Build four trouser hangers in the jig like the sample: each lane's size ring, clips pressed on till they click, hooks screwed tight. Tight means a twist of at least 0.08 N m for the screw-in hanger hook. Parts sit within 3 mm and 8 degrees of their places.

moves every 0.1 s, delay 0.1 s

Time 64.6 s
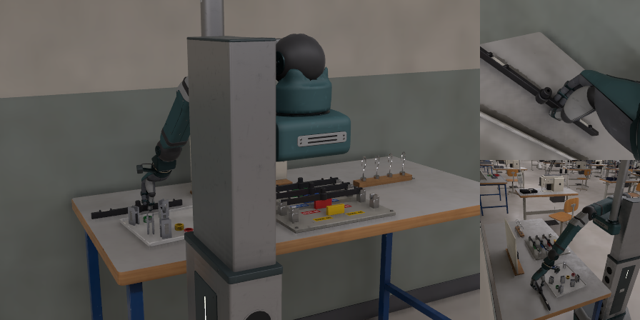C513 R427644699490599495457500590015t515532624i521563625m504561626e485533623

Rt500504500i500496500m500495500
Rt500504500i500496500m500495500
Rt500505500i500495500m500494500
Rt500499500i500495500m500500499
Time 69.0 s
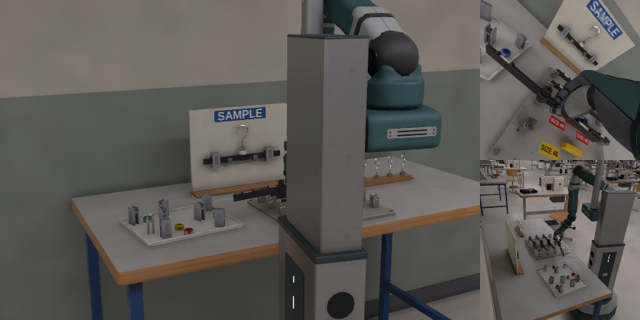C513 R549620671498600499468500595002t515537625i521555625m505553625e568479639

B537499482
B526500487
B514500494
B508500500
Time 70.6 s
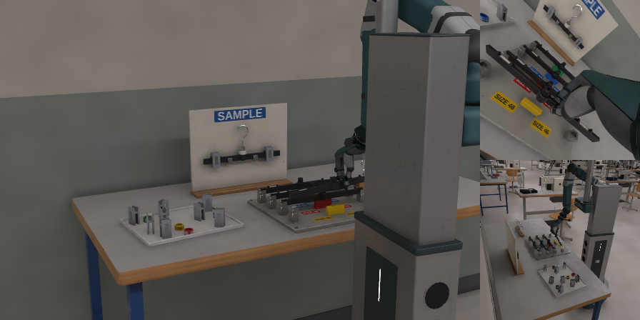C513 R581620677498600499458500591002t515537625i521555625m505553625e601479647

hold
hold
hold
hold
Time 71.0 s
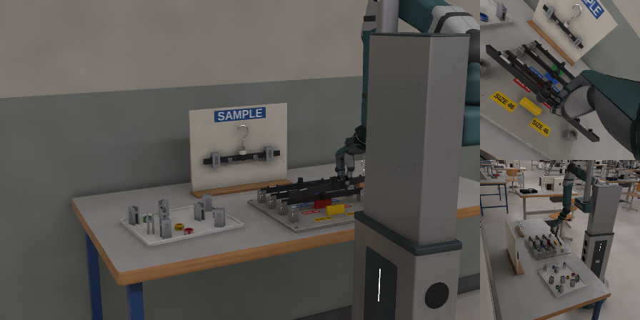C513 R581620677498600499458500591002t515537625i521555625m505553625e601479647

hold
hold
hold
hold
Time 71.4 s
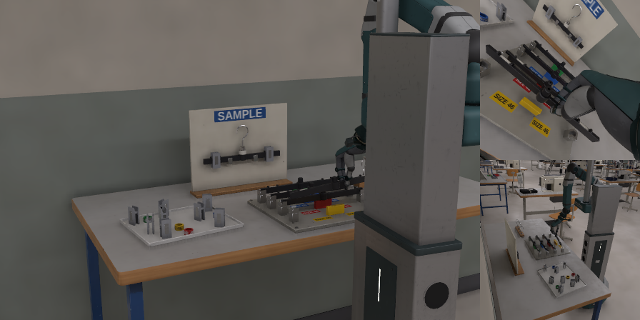C513 R582620677498600499458500591002t515537625i521555625m505553625e601479647

hold
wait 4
R498499500504494497500
R497500499507488495500t498517494i500490496m500490495
R498506499505491496500
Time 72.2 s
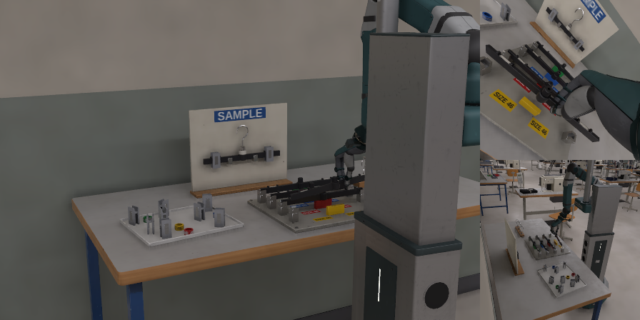C513 R581619677502600504450497587002t515537625i521555625m505553625e600480647

R499512499
R499513500
R499511499
R499508499
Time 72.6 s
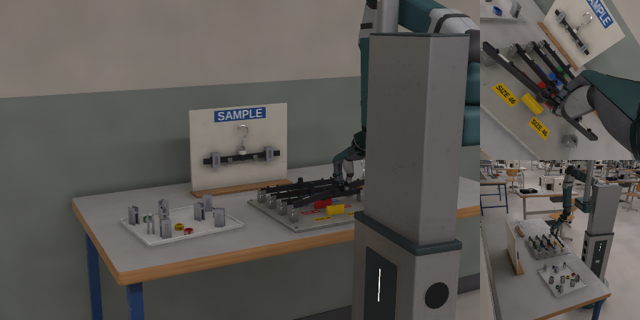C513 R581625677503600506448497585003t515537625i522555625m504553625e599485649

R499506499500499500500
R499506500
R501508500500500500500
R502509500t499517494i499492497
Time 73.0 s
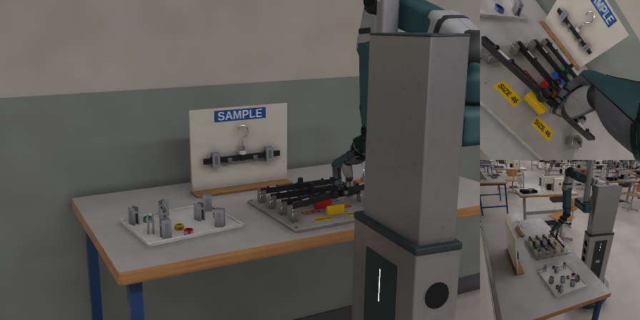C513 R580628677503600506447497585003t515537625i522555625m504554626e598488650

R502509501
R502509501
R502508501
R503510501500501500500
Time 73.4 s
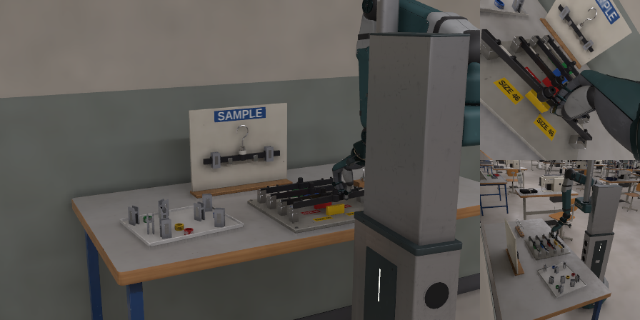C513 R581631677503600506448496585002t515537625i522555625m504553625e598491651

R503512501
R502511500
hold
hold
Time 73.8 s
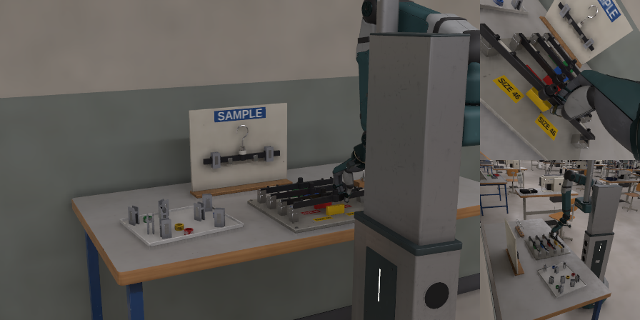C513 R581633677503600506448496585002t514536625i522554625m504553625e598493652

hold
hold
R501497500
R502489499
R501481499501502502500
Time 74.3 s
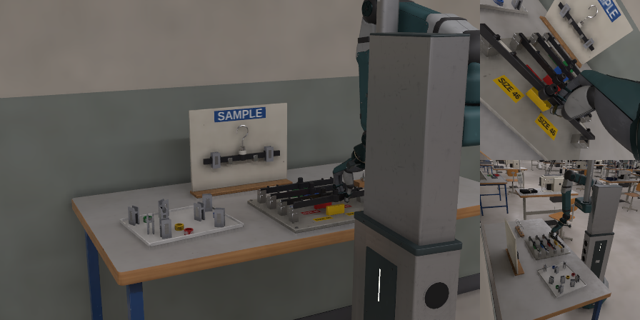C513 R581632677503600506448497585003t514536625i522554625m504553625e598491651

R501478497502503504500
R501485498t501518494m500491495
R500495500501501501500
R500500500
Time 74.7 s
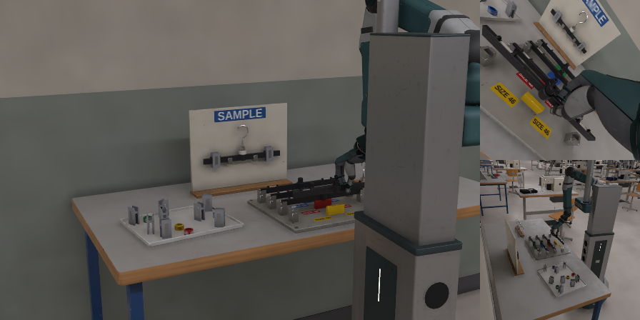C513 R582625677500600508451493587003t514536625i522554625m503553625e599486650

hold
hold
hold
hold
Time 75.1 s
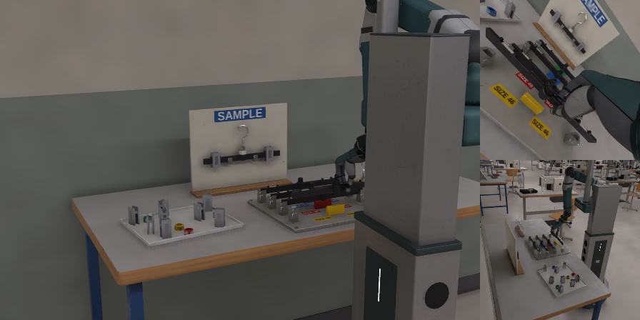C513 R582625677499600508451493587003t514536625i522555625m503552624e599486650

hold
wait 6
R500501502496499497500
R500504505494498494500
R500511504496498496500
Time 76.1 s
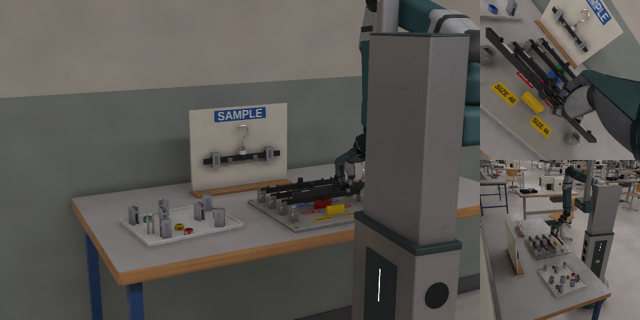C513 R582626678504600503449499586003t514536625i522555625m503552624e600485649

R500518501
R500518500
R500513500500500500500
R499508499
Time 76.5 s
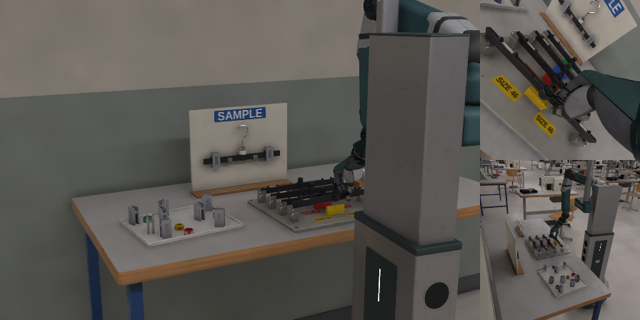C513 R582633678505600502449501586003t514536625i522555625m503552624e599492652

R498506498500499500500
R498506499
R499507500
hold
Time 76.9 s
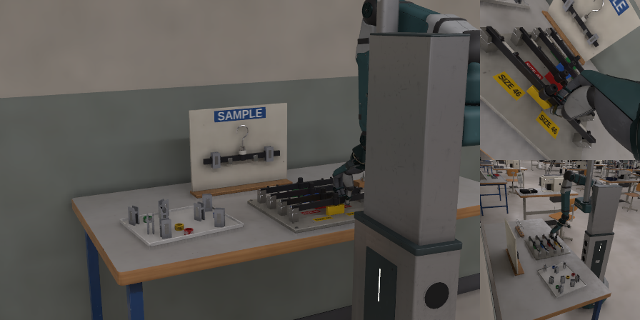C513 R582635678505600502448501586003t514536625i522554625m503552624e598494653

R500502498
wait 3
Rt501510498i499496499m501496498
Rt501500500i500499500m500499500
Rt500498500i500502500m500502500
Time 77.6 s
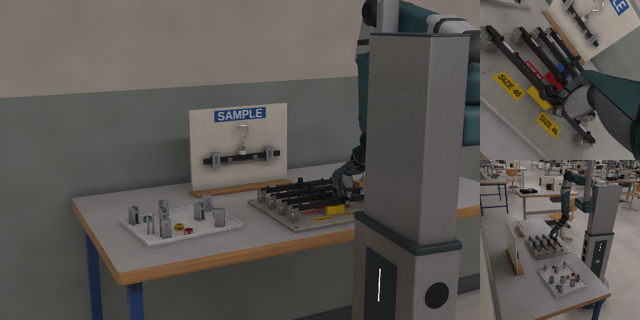C513 R581635678505600502448500586003t514535625i521554625m503552624e598494653

Rt500496500i501504500m500504500
Rt500491499i500511500m500512500
R501501499t501486499i500519499m500518500
Rt501489499i499516500
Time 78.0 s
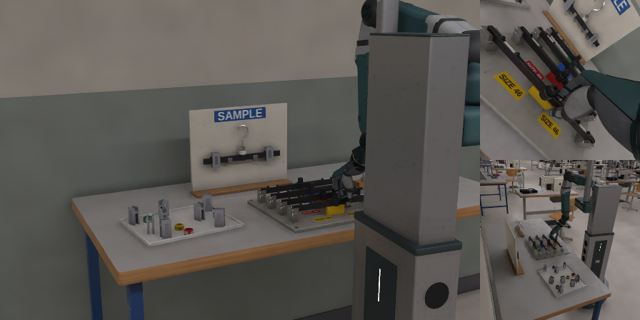C513 R581636677505600502448501586019t514528625i522563625m503561625e597495653

Rt501495499i500507500m501508500
hold
hold
R500495500
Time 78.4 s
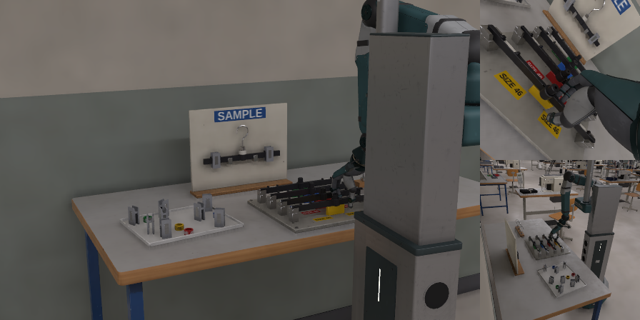C513 R582636677505600502448501586037t515521624i522574625m504572625e598495653

R500487500
R498477502
R496468507
R490470516
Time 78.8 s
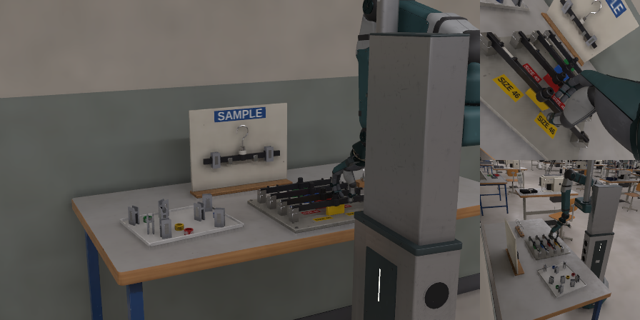C513 R581629678505600502448501586037t515521624i522573625m504573625e599486650

R481480530499501501500
R475490540499502502500
R473496544
R473499544500501501500
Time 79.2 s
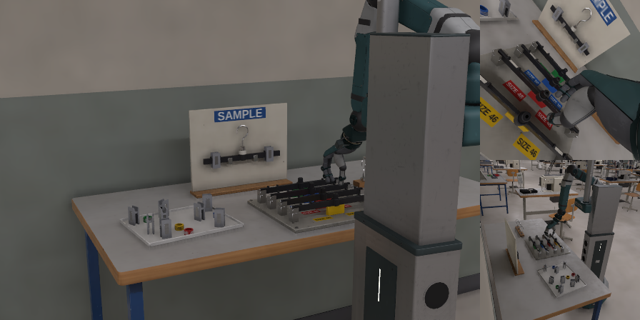C513 R573621692503600501450501586037t515521624i522573625m504573625e599484649

R474499543500502502500
R473499543500502502500
R473500543500502502500
R476500539
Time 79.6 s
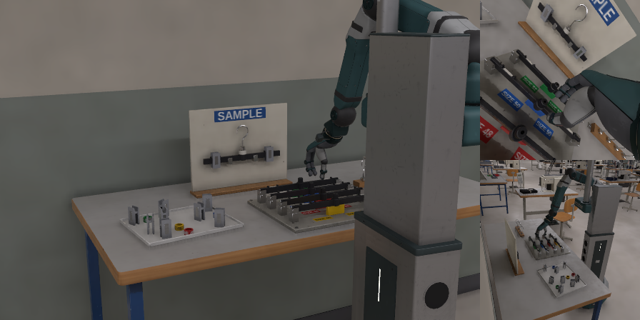C513 R561621711502600500452501588037t515521624i522573625m504573625e597492651

R482499531501501501500
R488499519501501501500
R495499508
hold
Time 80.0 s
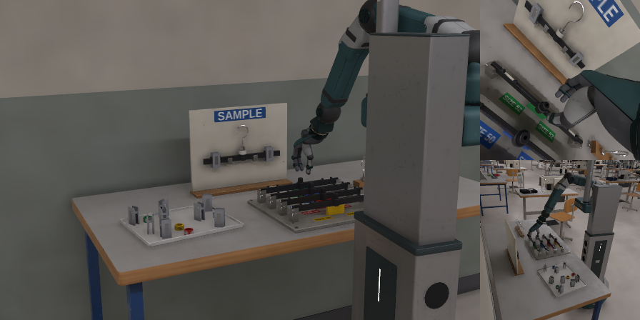C513 R554621723500600500453500588037t515521624i522573625m504573625e596498653

hold
hold
B498500500
R500500499500500500500 B492500502
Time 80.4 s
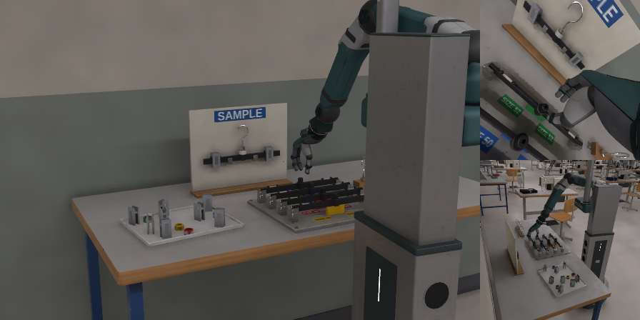C513 R554621723500600500453500588037t515521624i522573625m504573625e596498653

B483500503
B473500504
B464500505
B457500507
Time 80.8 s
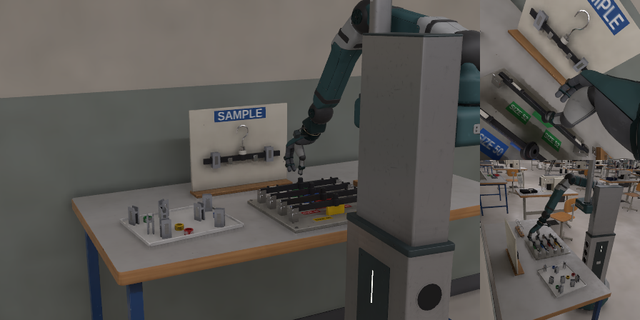C513 R544621719500600500452500588037t515521624i522573625m504573625e584498649

R500500500 B450500509
B444500511
B439499512
B435499513
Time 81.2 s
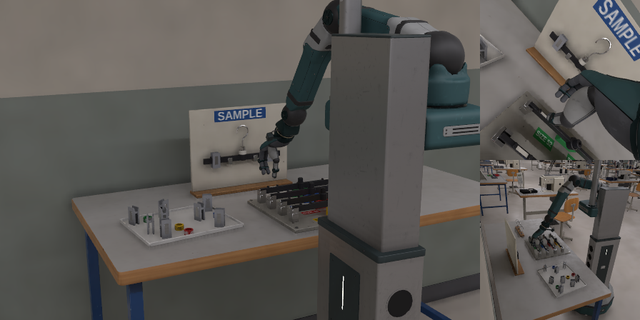C513 R518621710500600500449500586037t515521624i522573625m504573625e559498640

B432499513
B430499513
B431499513
B432499513
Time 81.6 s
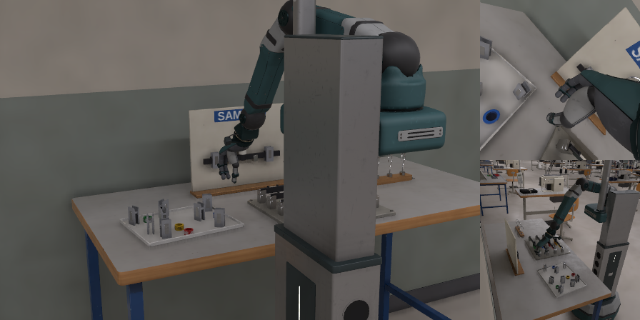C513 R484621696500600500446500584037t515521624i522573625m504573625e528498627

B435499513
B438499512
B442500510
B448500509
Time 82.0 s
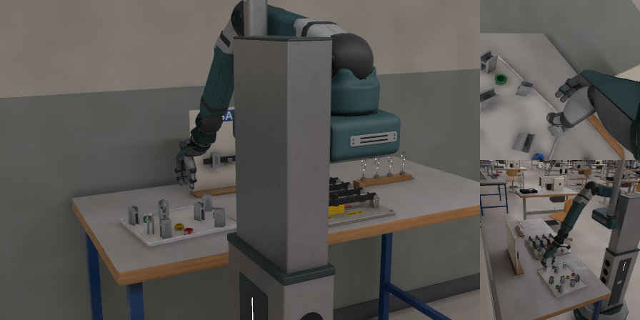C513 R453621681500600500442500582037t515521624i522573625m504573625e501498615

B456500510
B463500509
B471500506
B480500504
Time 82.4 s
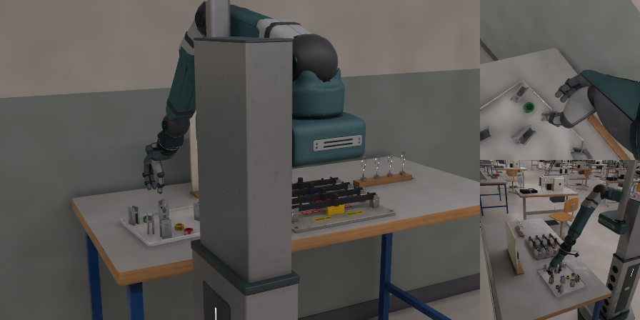C513 R433621671500600500441500580037t515521624i522573625m504573625e484498607

B490500502
hold
hold
hold
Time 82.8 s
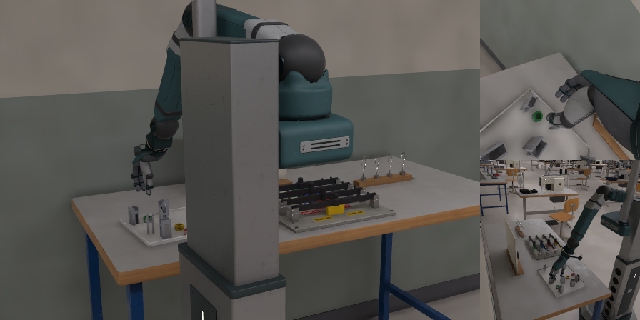C513 R430621669500600500440500580037t515521624i522573625m504573625e481498606

hold
hold
hold
hold
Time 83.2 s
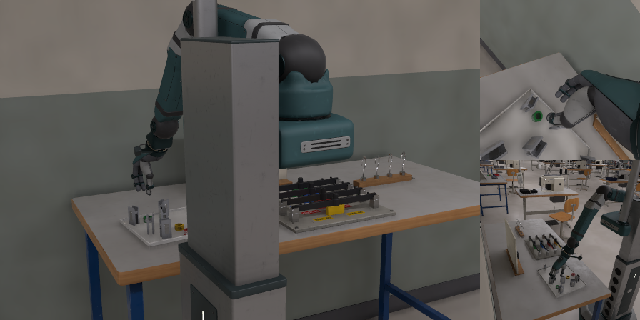C513 R429621669500600500440500580037t515521624i522573625m504573625e481498606

hold
hold
hold
R502512498
R503525497
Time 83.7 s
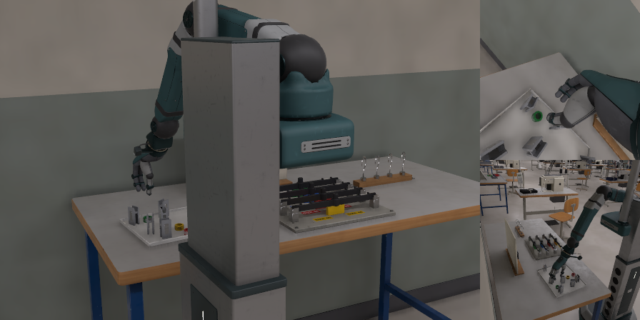C513 R430623668500600500440500580037t515521624i522573625m504573625e481499606

R503531498
R502531498
R501529499
R501526499
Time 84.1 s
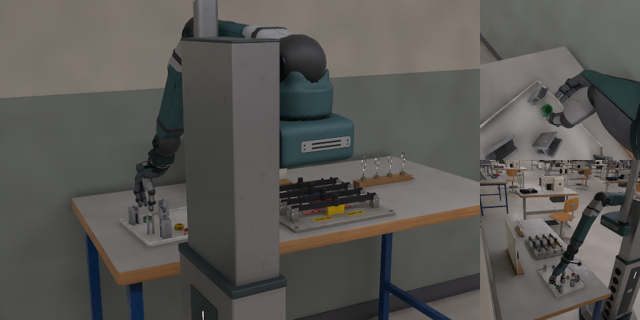C513 R430636668500600500440500580037t515521624i522573625m504573625e480511608

R501521499
R501515500
R500507500
hold
